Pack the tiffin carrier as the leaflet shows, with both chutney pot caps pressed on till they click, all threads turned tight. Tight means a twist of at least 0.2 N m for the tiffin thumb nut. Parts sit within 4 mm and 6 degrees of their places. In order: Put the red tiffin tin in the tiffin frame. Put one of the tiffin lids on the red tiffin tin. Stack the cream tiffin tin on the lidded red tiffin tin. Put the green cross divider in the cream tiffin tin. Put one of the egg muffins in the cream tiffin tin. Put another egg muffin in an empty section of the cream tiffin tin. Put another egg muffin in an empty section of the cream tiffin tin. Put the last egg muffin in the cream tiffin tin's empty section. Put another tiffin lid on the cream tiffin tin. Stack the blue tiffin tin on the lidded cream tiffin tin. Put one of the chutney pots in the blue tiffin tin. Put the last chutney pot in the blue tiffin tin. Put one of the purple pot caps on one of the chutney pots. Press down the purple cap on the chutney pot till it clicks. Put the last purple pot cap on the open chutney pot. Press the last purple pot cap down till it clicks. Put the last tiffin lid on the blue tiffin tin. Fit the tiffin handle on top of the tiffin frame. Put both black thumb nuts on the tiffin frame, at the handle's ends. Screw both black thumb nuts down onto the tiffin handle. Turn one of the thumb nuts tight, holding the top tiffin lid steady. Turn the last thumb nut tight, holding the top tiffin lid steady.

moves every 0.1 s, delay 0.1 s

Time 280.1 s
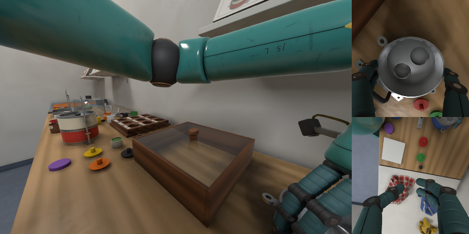C514 R587486206500600500553500585024t500479645i512520646m488520647e597448135 L557545277500600500600500500126t500575645i512429646m488429646e495489319 E546514

Lt500497502i500503502m500504502
Lt500488505i500510504m500512503
Lt500478506i500518505m500519504
Lt500476506i500520505m500519504
L500500500t500475506i500519504
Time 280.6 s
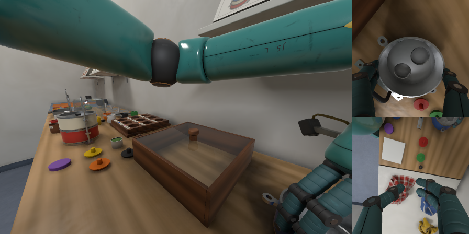C514 R587486206500600500553500585024t500479645i512520646m488520647e597448135 L557545277500600500600500500125t500573646i512431647m488431647e495489319 E546514

L500496500i500519504
L500492500
L501492499502499498500m500519504
L501496498503499496500
L500497499505499494500
